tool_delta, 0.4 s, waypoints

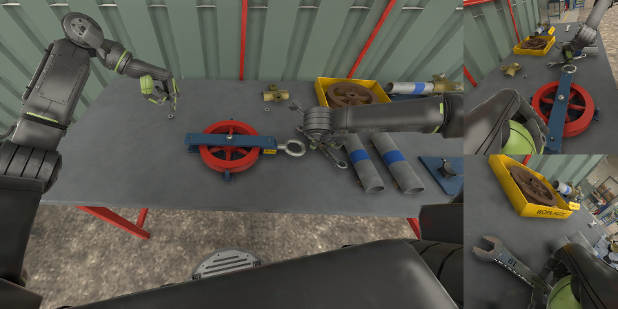R 314 469 387, 10 99 5, 87 -11 48, 6, tips 19 31 106, 18 60 109, 6 44 67, -10 42 59, -21 41 54. L -170 305 390, 26 88 -39, -84 1 -54, 0, tips 21 -44 80, 17 -48 124, 6 -44 75, -10 -40 66, -22 -39 60. Base. Head -10 53. Camera 480, 0 80 60, 100 0 0

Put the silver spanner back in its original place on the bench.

R536513499500503485494t499507495i502489493m500501498r500500498l500500499 L500500500500500500501t500500501i500500500m500500500r500500500l500500500 B500500500 E499500
